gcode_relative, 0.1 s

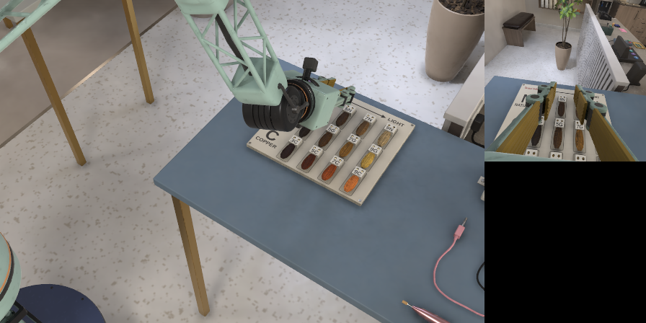R 531 828 168, 0 84 -54, 100 0 0, 40. Camera 914 -45 1082, -38 49 -78, 81 58 -3

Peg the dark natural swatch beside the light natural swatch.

M2
